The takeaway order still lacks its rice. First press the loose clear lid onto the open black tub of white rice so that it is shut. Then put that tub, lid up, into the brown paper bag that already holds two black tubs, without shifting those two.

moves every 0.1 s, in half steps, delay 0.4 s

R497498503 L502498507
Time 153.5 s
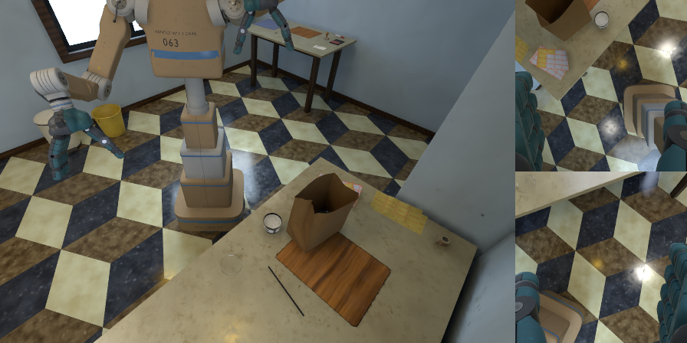C545 R359652410525589461410506457156t500404681i543593684m514593684r486593684l457593684e330633508 L508581492511595471401511500157t500597680i543407683m514407683r486407683l457407683e559532568

hold
L502494501497500501500e504508493
L502490488492500504500e509518486
R499496502 L502484473489500507500e509520484
R499496502 L504478463486500510500e511524478
L504472451484500511500e513532475
L505468441480498515500e515542467
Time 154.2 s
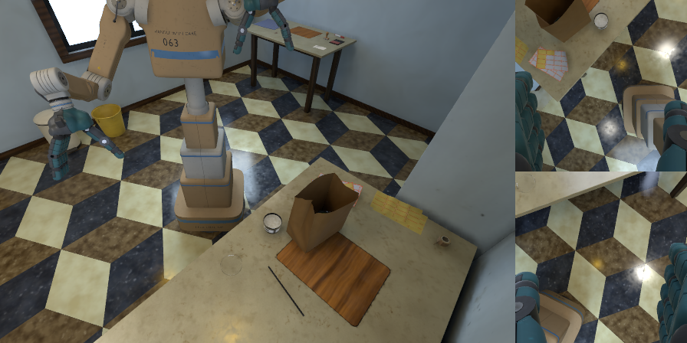C545 R359652410525589461410506457156t500404681i543593684m514593684r486593684l457593684e330633508 L507581491510595470401510500157t500597680i543407683m514407683r486407683l457407683e559532568

L507462429475498517500e516550459
L510458419473496518500e516558452
L514456412472494520500e514566446
L520454408472494522500e510570436
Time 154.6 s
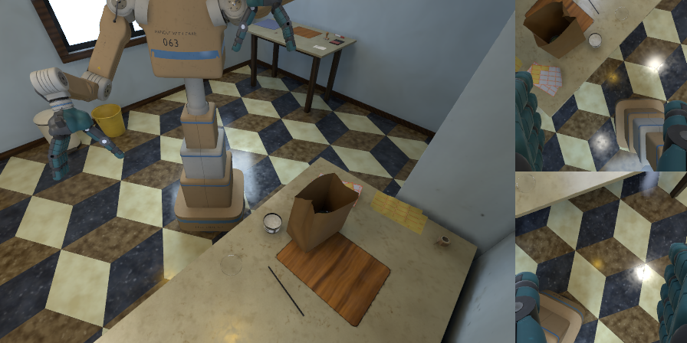C545 R359652410525589461410506457156t500404681i543593684m514593684r486593684l457593684e330633508 L508576480503592461400503499157t500597680i543407683m514407683r486407683l457407683e561537564

L524456402471492524500
L527458397473488525500
L532466395475486525500
L534476391475486525500
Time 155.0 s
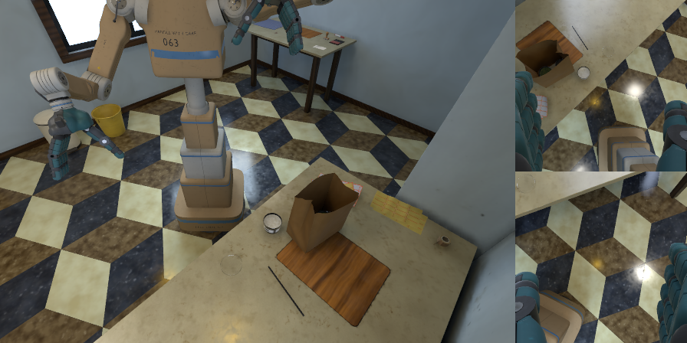C545 R359652410525589461410506457156t500404681i543593684m514593684r486593684l457593684e330633508 L510567461491583445401487497157t500597680i543407683m514407683r486407683l457407683e564547556

L534488391477484524500
L534500391481482525500
L530514390486482525500
L523530392489482522500
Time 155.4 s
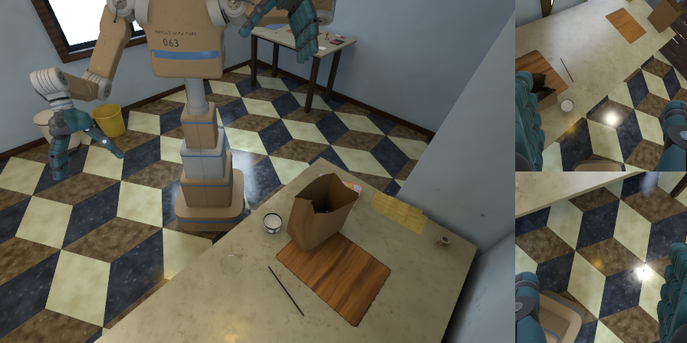C545 R359652410525589461410506457156t500404681i543593684m514593684r486593684l457593684e330633508 L517559438481569430405468494157t500597680i543407683m514407683r486407683l457407683e564562542

L513544395492482518500
L503556400496482518500
L493566407499484515500
L480576413503486511500
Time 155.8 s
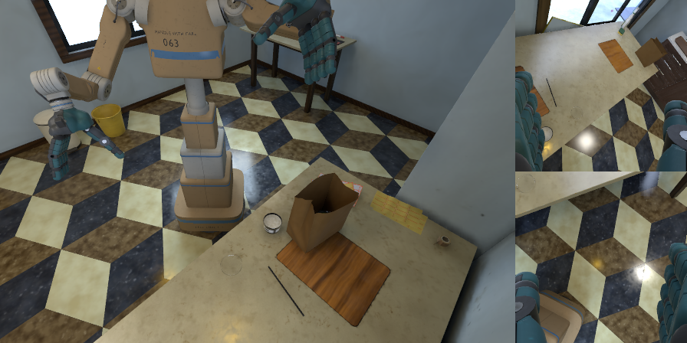C545 R359652410524589461410506457156t500404681i543593684m514593684r486593684l457593684e329633508 L524560416478558422413452489157t500597680i543407683m514407683r486407683l457407683e558577526

L469582422505488510500
L459584432506490508500
L452582440507492504500
L445580448508494502500
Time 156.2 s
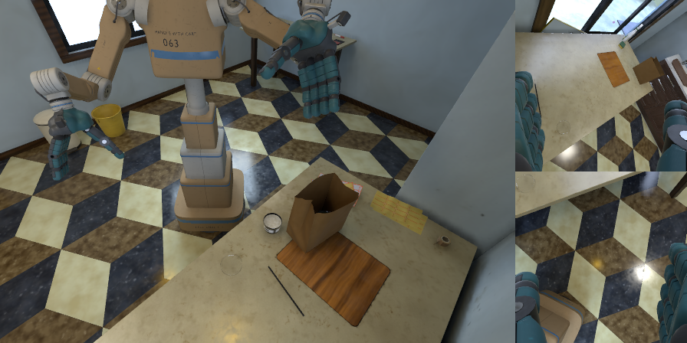C545 R359652410524589461410506457156t500404681i543593684m514593684r486593684l457593684e329634508 L526574391480554418423440479157t500597680i543407683m514407683r486407683l457407683e546590511

L442576460508494501500
L443568469508496501500
L445556476508498501500
L451548482507500498500
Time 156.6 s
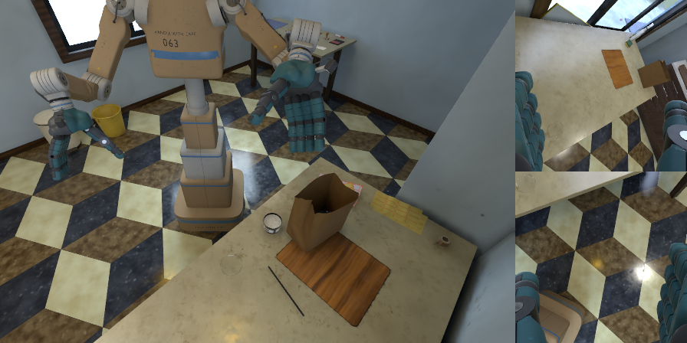C545 R359652410524589461410506457156t500404681i543593684m514593684r486593684l457593684e329634508 L518593375481558420428437472157t500597680i543407683m514407683r486407683l457407683e532599500

L459538489505500497500
L470528494504500499500
L480516498
L491504501
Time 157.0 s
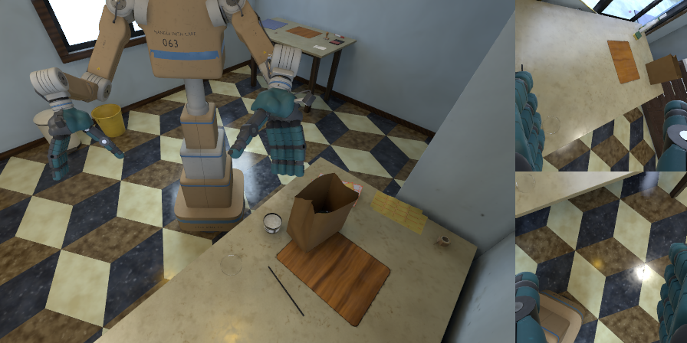C545 R359652410525589461410506457156t500404681i543593684m514593684r486593684l457593684e329634508 L507608368482563424429439466157t500597680i543407683m514407683r486407683l457407683e519604494

hold
hold
hold
hold
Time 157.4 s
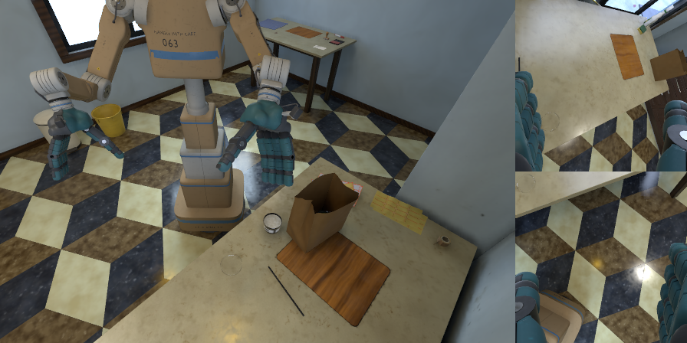C545 R359652410525589461410506457156t500404681i543593684m514593684r486593684l457593684e329634508 L501614365482565426428440465157t500597680i543407683m514407683r486407683l457407683e513606492

L498494506
L499492508
hold
hold
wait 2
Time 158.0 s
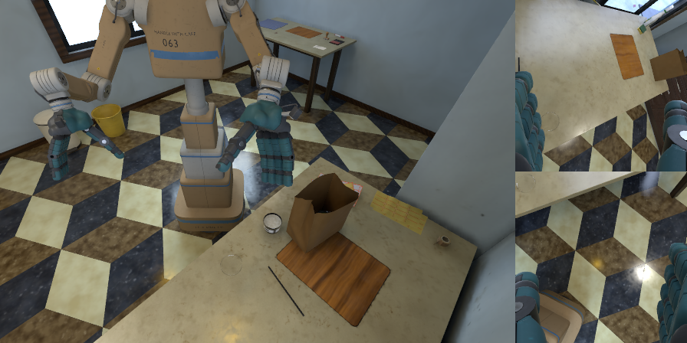C545 R359652410525589461410506457156t500404681i543593684m514593684r486593684l457593684e329634508 L501614366482565426428440465157t500597680i543407683m514407683r486407683l457407683e513606492

R499502502 L499500504
R499508504e507506492 L499508504e489500490
R499516504e505516491 L499516504e489510490
R499524504e506524489 L499524504e489520488
R499532502e506530489 L499530504e489526490
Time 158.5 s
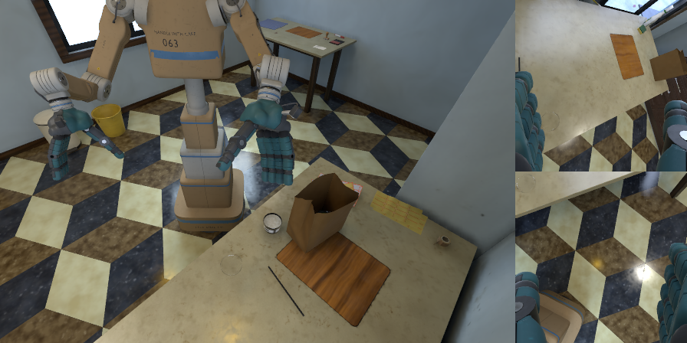C545 R359652410525589461410506457156t500404681i543593684m514593684r486593684l457593684e329634508 L501614366482565426428440465157t500597680i543407683m514407683r486407683l457407683e513607492

R499538502e507536492 L499538504e490532491
R499546502e508540494 L499544504e490536492
R499548504e508542496 L499548504e490538492
R501542504e506540494 L501542504e490536492
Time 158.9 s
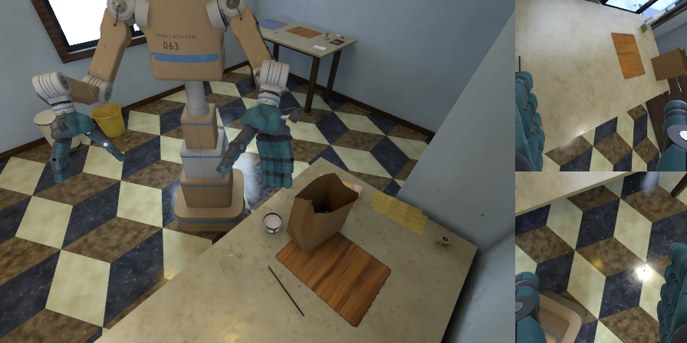C545 R359656410525589461410506457156t500404681i543593684m514593684r486593684l457593684e329638508 L501618366482565426428440465157t500597680i543407683m514407683r486407683l457407683e513610492

R501538503e507538492 L501540504e490534491
R499538502e507538492 L501538504e490532491
R499536502e505536491 L499536504e490532491
R499538502e505536491 L499536504e490532491
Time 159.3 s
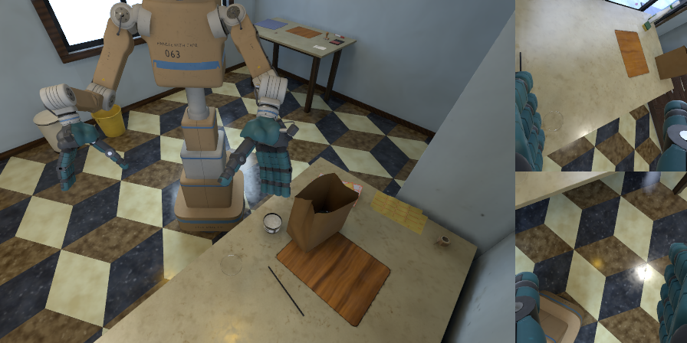C545 R359665410525589461410506457156t500404681i543593684m514593684r486593684l457593684e330647509 L501627366482565426428440465157t500597680i543407683m514407683r486407683l457407683e513620492

R499536502e505536491 L499534504e491530489
R499538504e505538491 L499538504e490532491
R499536504e505538491 L499536504e490532491
R499538502e505538491 L499536504e491532489
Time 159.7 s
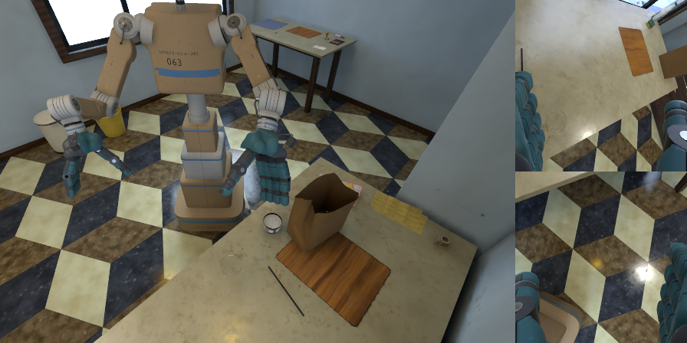C545 R359676410525589461410506457156t500404681i543593684m514593684r486593684l457593684e330656509 L501637366482565426428440465157t500597680i543407683m514407683r486407683l457407683e513629492

R499540502e505538491 L499538504e490534491
R499538502e505538491 L499538504e490534491
R499536504e505538491 L501538504e493534489
R499536504e503538490 L501534504500500500500e493532489
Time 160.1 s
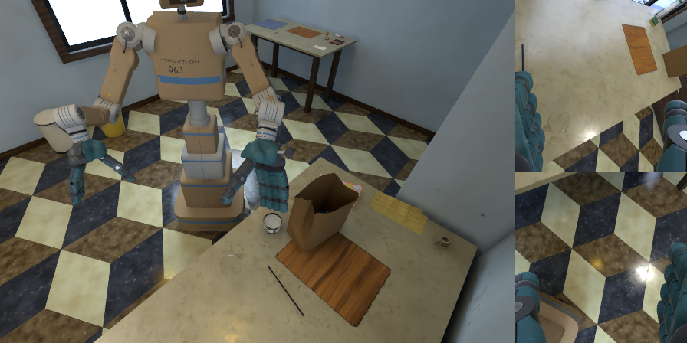C545 R359685410525589461410506457156t500404681i543593684m514593684r486593684l457593684e330665509 L501646366482565426428440465157t500597680i543407683m514407683r486407683l457407683e513638492

R499540502e505538491 L499538504e491534489
R499538502e505538491 L497538503e491534489
R499536502e504536489 L499536504e493534489
R499536502e503538490 L499536504e493534489
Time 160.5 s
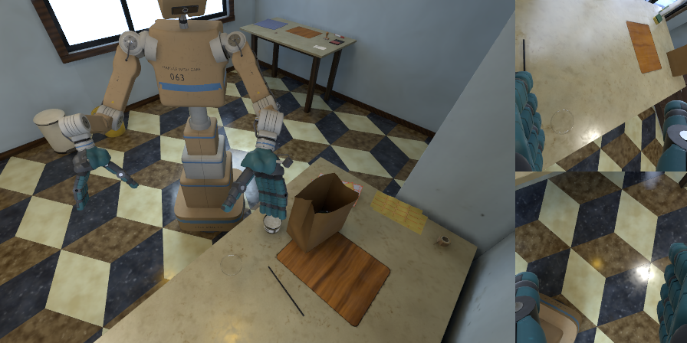C545 R359694410525589461410506457156t500404681i543593684m514593684r486593684l457593684e329674509 L501655366482565426428440465157t500597680i543407683m514407683r486407683l457407683e513647492

R499540504e505540491 L501538503e492536491
R499540504e505540491 L499540502e493536489
R499538502e503540490 L499538504e493536489
R499536502e504538489 L499536504e493536489
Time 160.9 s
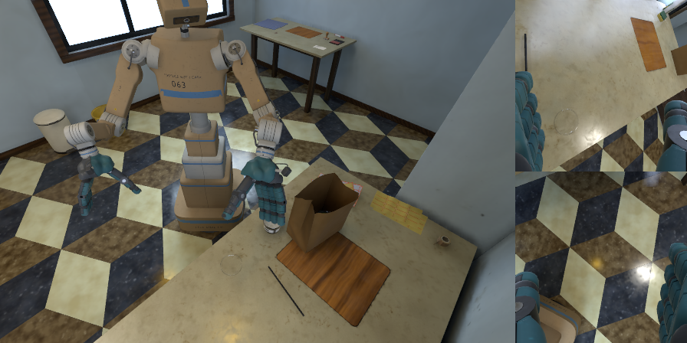C545 R359703410525589461410506457156t500404681i543593684m514593684r486593684l457593684e329683508 L501664366482565426428440465157t500597680i543407683m514407683r486407683l457407683e514657491

R499538502e503540490 L501538504e495536490
R499538502e503540490 L501536504500500500500e495536490
R499538502e503540490 L499536504e495538490
R499538504e503540490 L499536502e495538490
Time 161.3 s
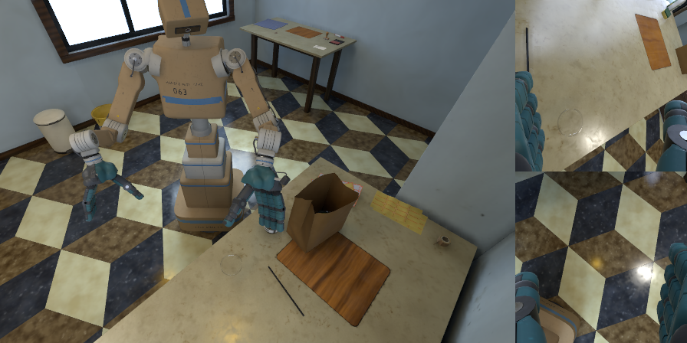C545 R359712410525589461410506457156t500404681i543593684m514593684r486593684l457593684e329692508 L501673366482565426428440465157t500597680i543407683m514407683r486407683l457407683e514666491

R499538504e503540490 L499538502e495538490
R501534503e501538490 L501534504e495538490
R501526503e501536485 L499526504e497534489
R499516502e501526485 L499516502e496524488
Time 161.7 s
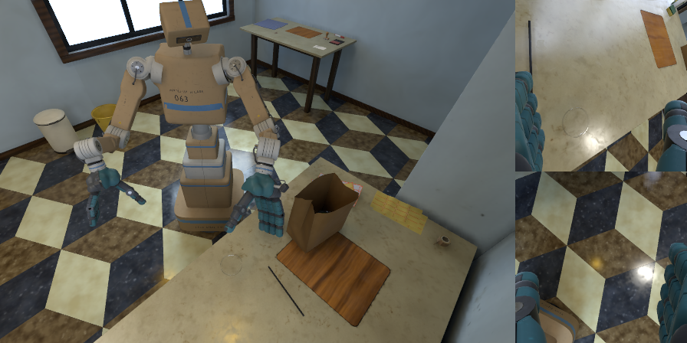C545 R359720410525589461410506457156t500404681i543593684m514593684r486593684l457593684e328701508 L501682366482565426428440464157t500597680i543407683m514407683r486407683l457407683e515676491

R499508502e501514490 L499508502e493512489
L499498504
R499498502
hold
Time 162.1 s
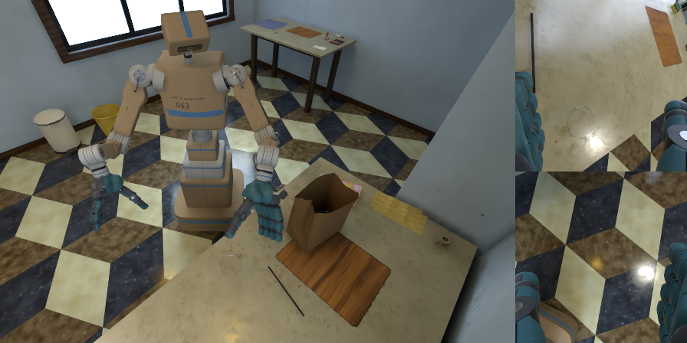C545 R359728410525589461410506457156t500404681i543593684m514593684r486593684l457593684e327710507 L501690366482565426428440464157t500597680i543407683m514407683r486407683l457407683e515685490

hold
hold
L482510492
L463520479503500499500
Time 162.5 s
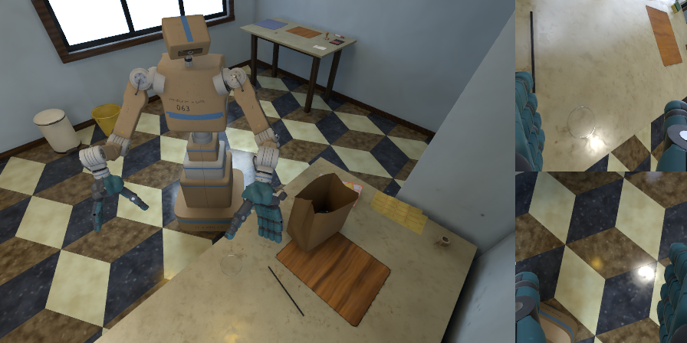C545 R359729410525589461410506457156t500404681i543593684m514593684r486593684l457593684e327712506 L501691366482565426428440465157t500597680i543407683m514407683r486407683l457407683e516687490

L445530467
L437532462503500499500
L434538464503500499500
L434536464503500499500
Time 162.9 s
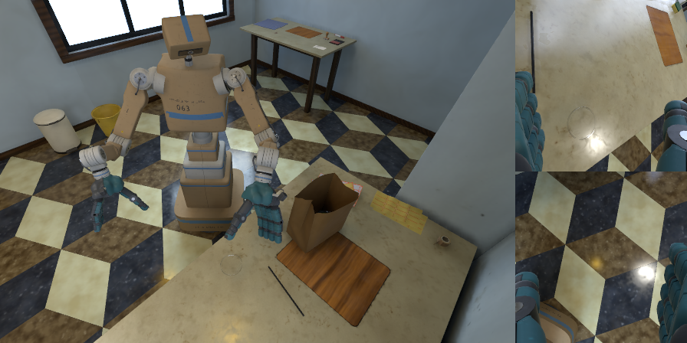C545 R359730410525589461410506457156t500404681i543593684m514593684r486593684l457593684e327712506 L500692365482565426428440465157t500597680i543407683m514407683r486407683l457407683e515687489

L437538462503500499500
L437534462503500499500
L446532472503500499500
L459526482
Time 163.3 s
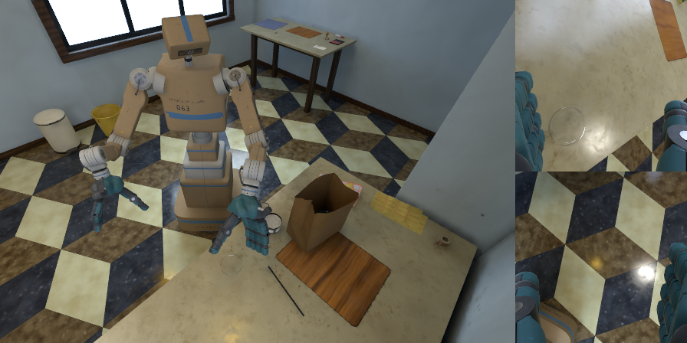C545 R359730410525589461410506457156t500404681i543593684m514593684r486593684l457593684e327712506 L488700357482567428428442463157t500597680i543407683m514407683r486407683l457407683e502685483

L479524493500500500500
L491522501
L502522507
L502518507
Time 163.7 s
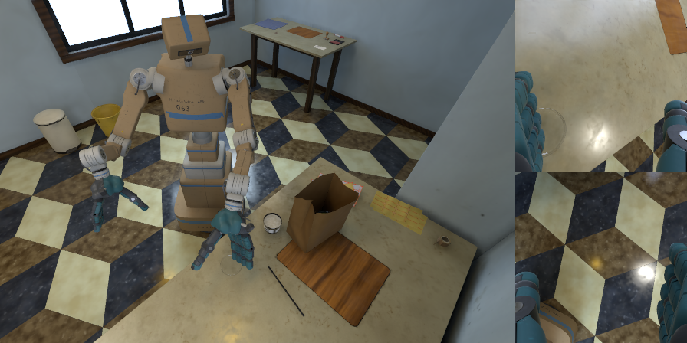C545 R359730410525589461410506457156t500404681i543593684m514593684r486593684l457593684e327713506 L475708348482569430427443462157t500597680i543407683m514407683r486407683l457407683e490678477

L502510507
hold
L500504506500500500500
hold
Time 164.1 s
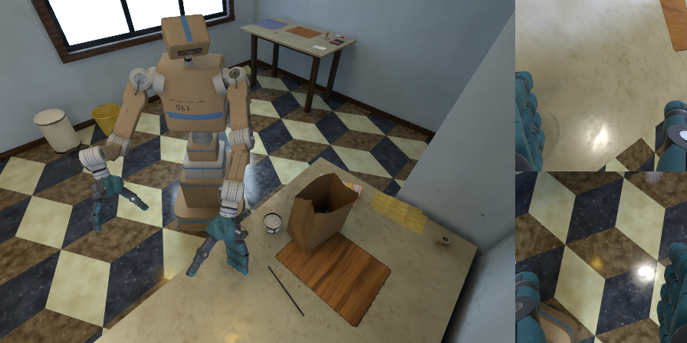C545 R359730410525589461410506457156t500404681i543593684m514593684r486593684l457593684e327713506 L471714346482569430427443462157t500597680i543407683m514407683r486407683l457407683e487676476

L501504509
hold
R501496503
hold
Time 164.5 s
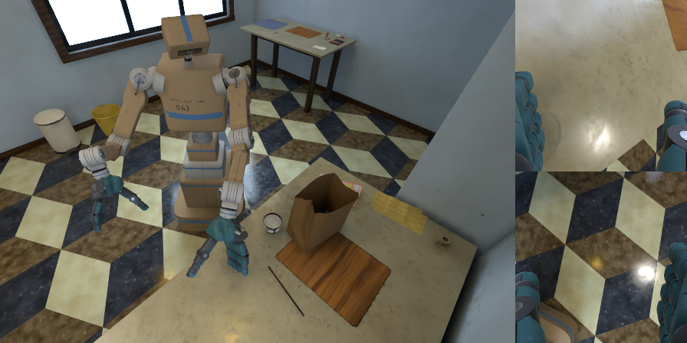C545 R359730410525589461410506457156t500404681i543593684m514593684r486593684l457593684e327712506 L471715346483570431426444462157t500597680i543407684m514407684r486407684l457407684e486675476

hold
hold
L501502509l500499500
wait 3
L505502516
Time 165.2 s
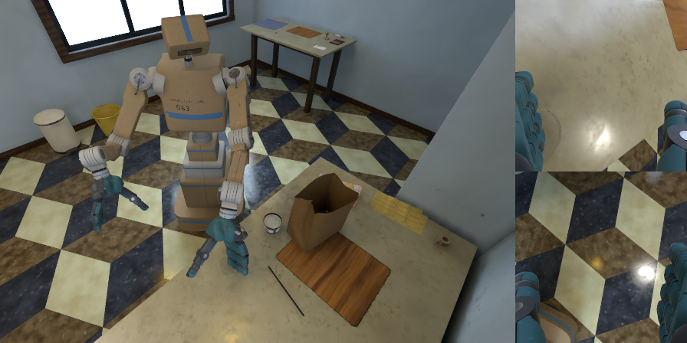C545 R359730410525589461410506457156t500404681i543593684m514593684r486593684l457593684e327712506 L471715346483570431426444462157t500597680i543407684m514407684r486407684l457407684e486675476

L508502526
L513502538l500498499
L515502545
L517502552
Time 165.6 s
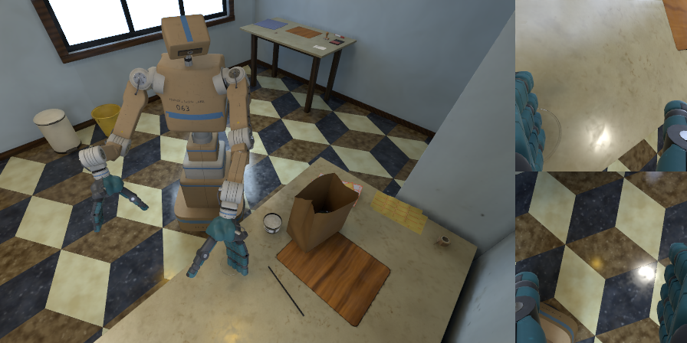C545 R359730410525589461410506457156t500404681i543593684m514593684r486593684l457593684e327712506 L471715346483570430426444462157t500597680i543407684m514407684r486407684l457407684e486676476

L518504554
L519502557
L519504557
L520504555
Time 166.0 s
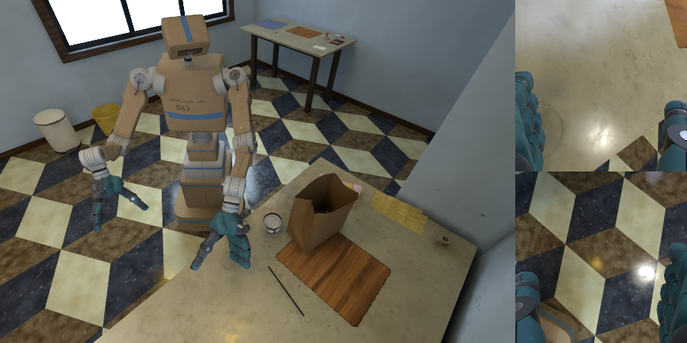C545 R359730410525589461410506456156t500404681i543593684m514593684r486593684l457593684e327712506 L474715354483570430426444462157t500597680i543407684m514407684r486407684l457407684e490686481

L520504555
L520504555l500497499
L517504552
L513504542
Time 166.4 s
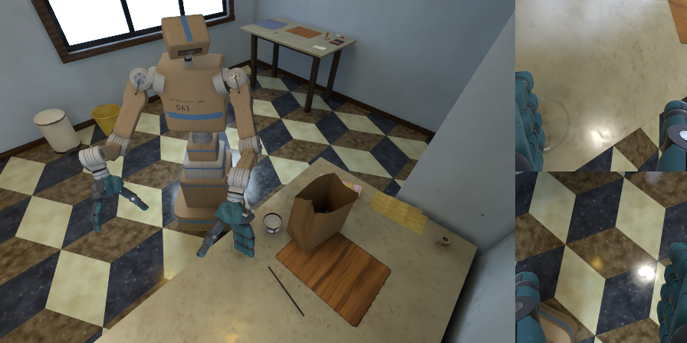C545 R359730410525589461410506456156t500404681i543593684m514593684r486593684l457593684e327712506 L477715365483569430426444463157t500597680i543407684m514407684r486407684l457407684e496697489

L510504533
L508504520
Ll500496498
hold
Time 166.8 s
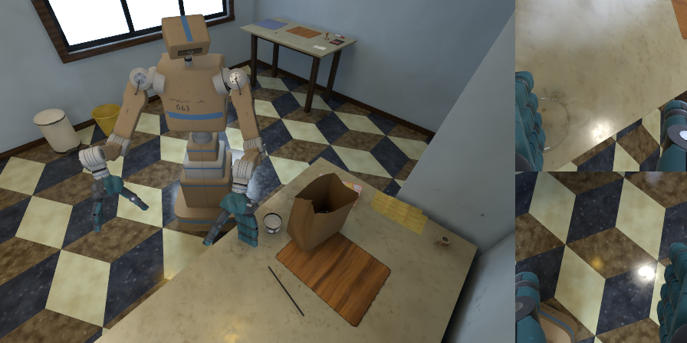C545 R359730410525589461410506456156t500404681i543593684m514593684r486593684l457593684e327712506 L480715375483569430426444463157t500597680i543408684m514407684r486407684l457408684e501705496

hold
L506504508
L506502515l500495498
L508502520
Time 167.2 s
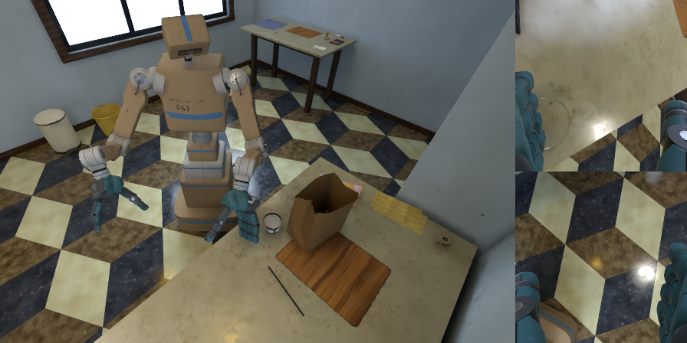C545 R359730410525589461410506457156t500404681i543593684m514593684r486593684l457593684e327712506 L481715378483569430426444463157t500597680i543408684m514408684r486408684l457408684e503707498

L508502520
L508502515l500495498
L503502509
Ll500495498
Ll500495498
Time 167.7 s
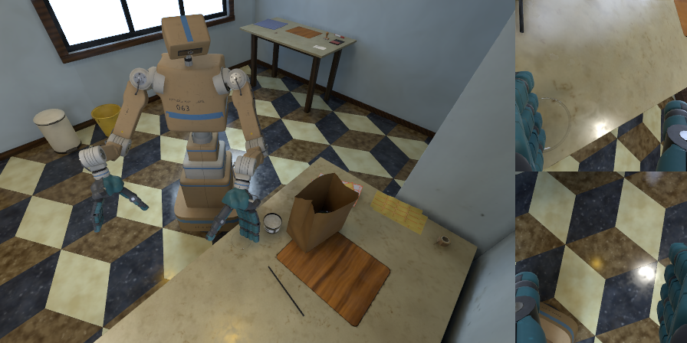C545 R359730410525589461410506456156t500404681i543593684m514593684r486593684l457593684e327712506 L482715380483569430426444462157t500597680i543408684m514408684r486408684l457408684e504707500

hold
L501490503t500494500i500505500m500505500r500505500l500504499
L501476503t500489500i500511500m500511500r500511500l500510500
L501466503499498502500t500488500i500512500m500512500r500512500l500512500
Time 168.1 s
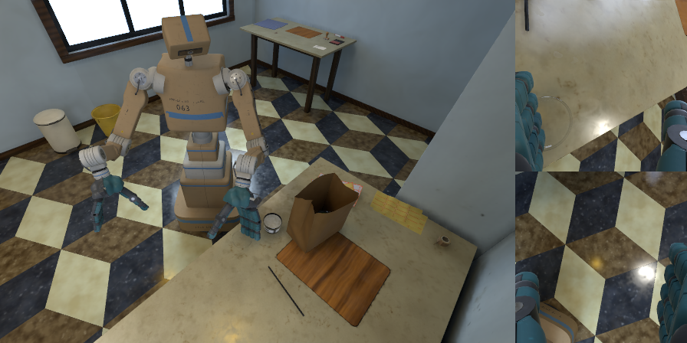C545 R359730410525589461410506457156t500404681i543593684m514593684r486593684l457593684e327712506 L483715381483570430426444462157t500597680i543407684m514407684r486407684l457407684e505708501

L503468505504494501500t500490500i500511500m500511500r500511500l500511500
L506480508512490502500t500490500i500511500m500511500r500511500l500511500
L508492509518484504500t500490500i500511500m500511500r500511500l500511500
L509502511522480503500t500490499i500511500m500511500r500511500l500511500
L508508513524476504500t500491499i500511500m500511500r500511500l500511500
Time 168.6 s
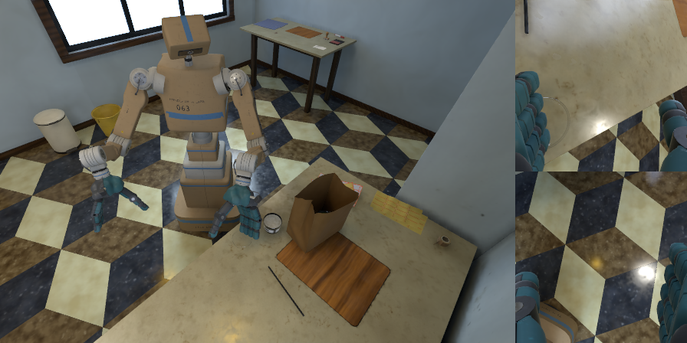C545 R359730410525589461410506457156t500404681i543593684m514593684r486593684l457593684e327712506 L483712381483570430427444462146t500588681i543416684m514416684r486416684l457416684e506707499

L509506511525476502500t500491499i500504500m500504500r500504500l500504500
L511506512527476502500t500496500i500504500m500504500r500504500l500504500
L511506512526476504500t500496500i500503500m500503500r500503500l500503500
L511508512526476504500t500500499i500499500m500499500r500499500l500499500
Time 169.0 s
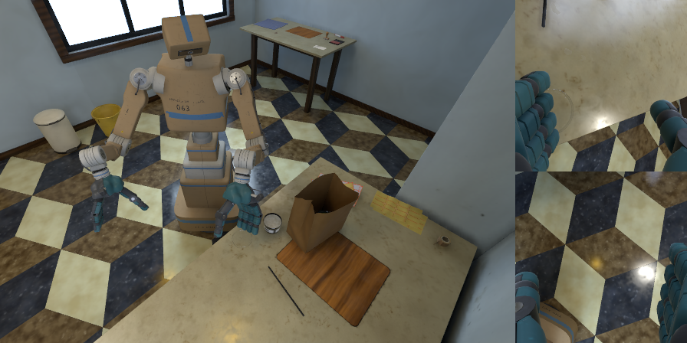C545 R359730410525589461410506457156t500404681i543593684m514593684r486593684l457593684e327712506 L484710383488577438433447447122t500577681i543429684m514429684r486429684l457429684e504702495

L511508512527478502500t500495500i500501500m500501500r500501500l500501500
L511506512525478502500t500499500i500501500m500501500r500501500l500501500
L511506512522478503500t500497501i500501500m500501500r500501500l500501500
L511506510522478503500t500491501i500503500m500503500r500503500l500503500
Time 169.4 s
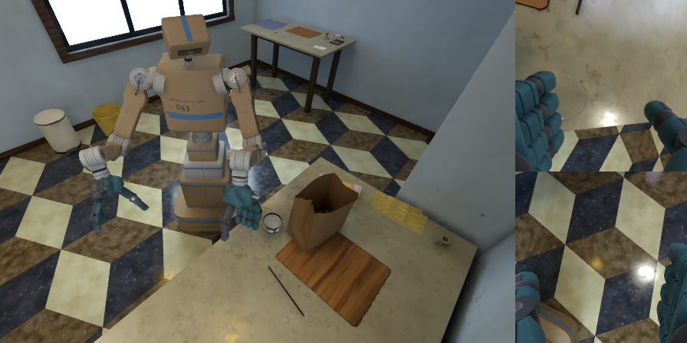C545 R359730410525589461410506457156t500404681i543593684m514593684r486593684l457593684e327712506 L487713385496587452446457427109t500570681i543435684m514435684r486435684l457435684e501696489

L510504509518482502500t500498500i500500499m500500499r500500499l500500499
L506500508513488500500t500494500i500502500m500502500r500502500l500502500
L504500508508492501500t500502499i500500499m500500499r500500499l500500499
Li500501500m500501500r500501500l500501500
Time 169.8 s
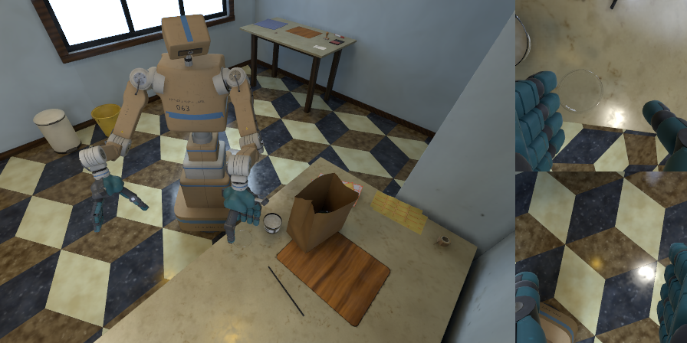C545 R359730410525589461410506457156t500404681i543593684m514593684r486593684l457593684e327712506 L489715388500595468461471413106t500568681i543436684m514436684r486436684l457436684e498689484

Li500499500m500499500r500499500l500499500
Li500499500m500499500r500499500l500499500
hold
hold
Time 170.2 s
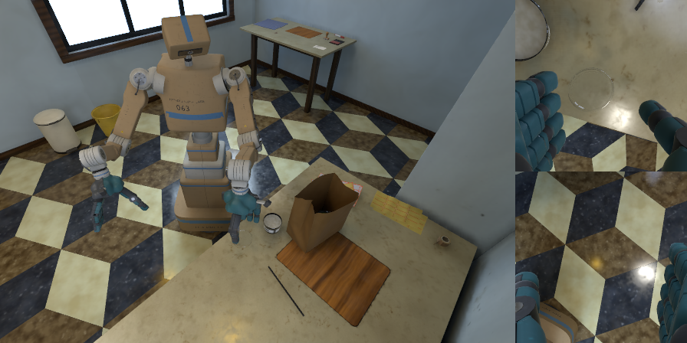C545 R359730410525589461410506457156t500404681i543593684m514593684r486593684l457593684e327712506 L490717389501598479471480406100t500563681i543437683m514437683r486437683l457437683e496683481

hold
L501498503
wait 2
L501496503
hold
L501500503
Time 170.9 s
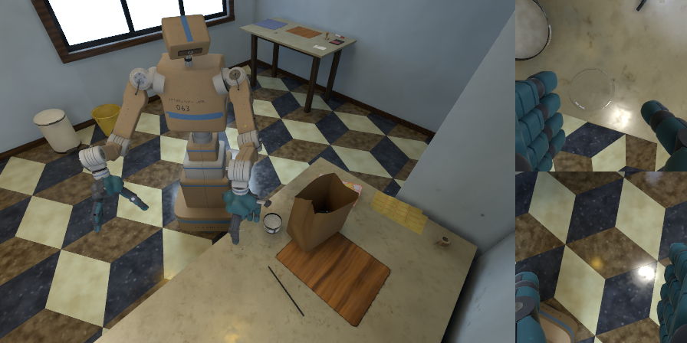C545 R359730410525589461410506457156t500404681i543593684m514593684r486593684l457593684e327712506 L490717389502598479471481406103t500566680i543437683m514437683r486437683l457437683e496683480

L500516500508500502500
L500532500516500503500
L500540500518500504500
L499540502518500504500
L500534506
L499526508502500501500
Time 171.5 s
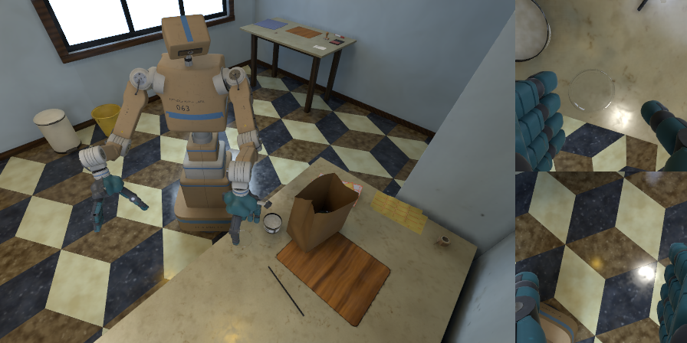C545 R359730410525589461410506457156t500404681i543593684m514593684r486593684l457593684e327712506 L491718389501598481471483406103t500566680i543437683m514437683r486437683l457437683e495681480

L501526509
L500520506
L499512508
hold
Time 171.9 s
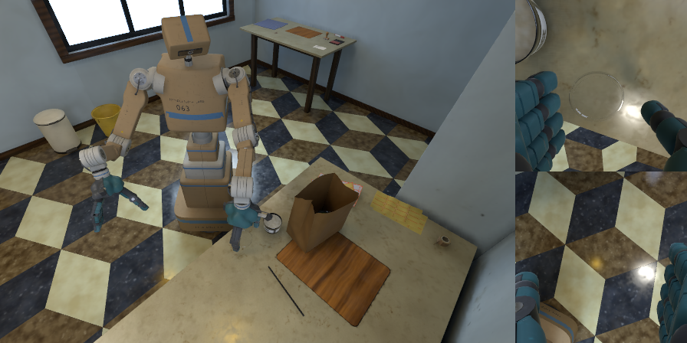C545 R359730410525589461410506457156t500404681i543593684m514593684r486593684l457593684e327712506 L490727388498600494471494404103t500566680i543437683m514437683r486437683l457437683e491672476

hold
hold
hold
L500496506
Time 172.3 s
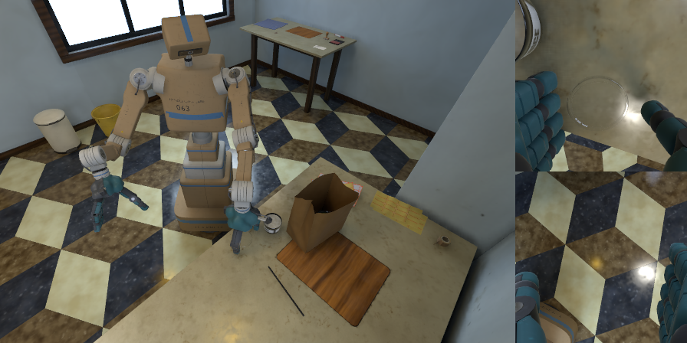C545 R359730410525589461410506457156t500404681i543593684m514593684r486593684l457593684e327713506 L491733388498600494471494404103t500566680i543437683m514437683r486437683l457437683e491674476

L499498508
L499498510499502502500
L498500512
L499502510
L499502508
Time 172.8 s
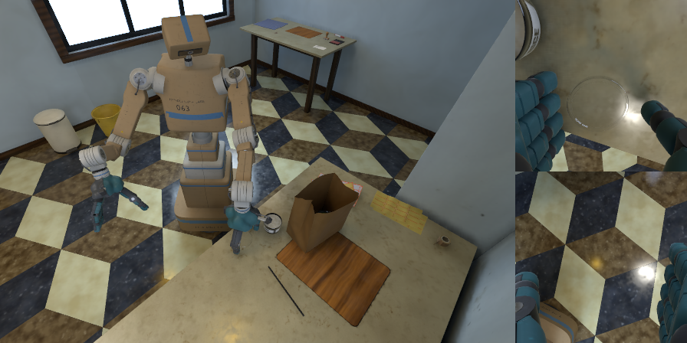C545 R359730410525589461410506457156t500404681i543593684m514593684r486593684l457593684e327712506 L490733388498600494471493404103t500566680i543437683m514437683r486437683l457437683e491674476

L500500506
L500502506t500494500i500506500m500506500r500506500l500506500
Lt500488500i500512500m500512500r500512500l500512500
Lt500487500i500513500m500513500r500513500l500513500
